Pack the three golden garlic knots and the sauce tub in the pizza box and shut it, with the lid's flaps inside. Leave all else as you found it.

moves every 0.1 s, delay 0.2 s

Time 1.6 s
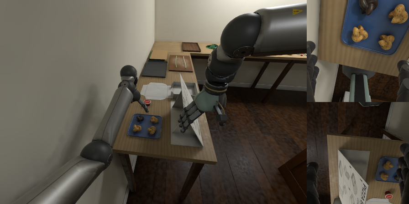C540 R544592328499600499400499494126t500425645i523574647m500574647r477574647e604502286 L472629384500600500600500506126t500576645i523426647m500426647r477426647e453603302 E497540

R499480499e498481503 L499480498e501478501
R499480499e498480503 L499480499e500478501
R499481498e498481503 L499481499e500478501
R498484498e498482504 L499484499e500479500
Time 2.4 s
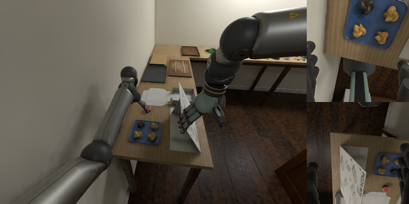C540 R544594328499600499400499494126t500425645i523574647m500574647r477574647e604502286 L472631384500600500600500506126t500576645i523426647m500426647r477426647e453603301 E497540

hold
hold
hold
B500498502
R499499499 B500493505
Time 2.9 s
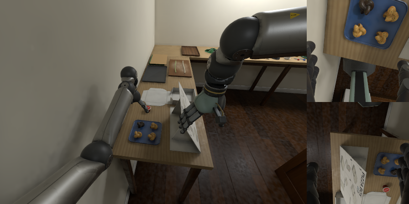C540 R544593328499600499400499494126t500425645i523574647m500574647r477574647e604501286 L472631384500600500600500506126t500576645i523426647m500426647r477426647e453603301 E497540

R500499499 B500489509
B501485512
B501480515
B501476518
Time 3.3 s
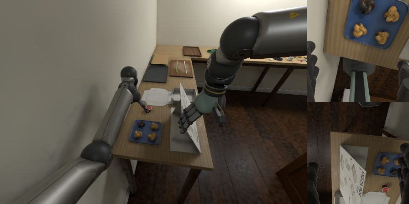C540 R544593328500600499400500494126t500425645i523574647m500574647r477574647e604502286 L472631384500600500600500506126t500576645i523426647m500426647r477426647e454603302 E497540

B501472522
B502468525
B502465528
B502461531
